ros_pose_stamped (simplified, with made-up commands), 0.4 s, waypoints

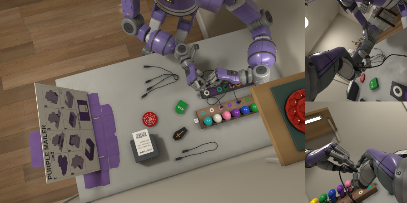R 348 335 155, 19 95 -27, 89 -5 45, 10, tips 17 29 107, 18 65 108, 6 43 74, -10 40 65. L 337 336 174, 49 -38 -78, 6 91 -41, 0, tips 16 -35 124, 16 -55 125, 7 -45 63, -10 -42 56. Base. Camera 746 213 1181, -22 -9 -97, -40 92 1
right_pose: {position: {x: 0.3476, y: 0.3352, z: 0.1545}, orientation: {x: -0.475, y: -0.638, z: -0.547, w: 0.261}}
right_gripper: {position: 0.0104}
right_thumb: {thumb_x: 0.0174, thumb_y: 0.0288, thumb_z: 0.1067}
right_index: {index_x: 0.0176, index_y: 0.0653, index_z: 0.1081}
right_middle: {middle_x: 0.0064, middle_y: 0.0432, middle_z: 0.0735}
right_ring: {ring_x: -0.0098, ring_y: 0.0400, ring_z: 0.0655}
left_pose: {position: {x: 0.3365, y: 0.3355, z: 0.1743}, orientation: {x: -0.026, y: 0.944, z: -0.208, w: 0.253}}
left_gripper: {position: 0.0000}
left_thumb: {thumb_x: 0.0157, thumb_y: -0.0355, thumb_z: 0.1241}
left_index: {index_x: 0.0164, index_y: -0.0553, index_z: 0.1250}
left_middle: {middle_x: 0.0066, middle_y: -0.0446, middle_z: 0.0628}
left_ring: {ring_x: -0.0099, ring_y: -0.0424, ring_z: 0.0558}
base: {forward: 0.0000, left: 0.0000, turn_left: 0.000}

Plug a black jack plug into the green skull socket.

right_pose: {position: {x: 0.3555, y: 0.3085, z: 0.1505}, orientation: {x: -0.475, y: -0.641, z: -0.545, w: 0.258}}
right_thumb: {thumb_x: 0.0180, thumb_y: 0.0288, thumb_z: 0.1061}
right_middle: {middle_x: 0.0058, middle_y: 0.0431, middle_z: 0.0733}
right_ring: {ring_x: -0.0098, ring_y: 0.0399, ring_z: 0.0660}
left_pose: {position: {x: 0.3341, y: 0.3437, z: 0.1711}, orientation: {x: -0.030, y: 0.947, z: -0.201, w: 0.248}}
left_thumb: {thumb_x: 0.0171, thumb_y: -0.0522, thumb_z: 0.1183}
left_index: {index_x: 0.0191, index_y: -0.0398, index_z: 0.1184}
left_middle: {middle_x: 0.0066, middle_y: -0.0446, middle_z: 0.0626}
left_ring: {ring_x: -0.0098, ring_y: -0.0424, ring_z: 0.0557}
base: {forward: 0.0000, left: -0.0001, turn_left: 0.000}
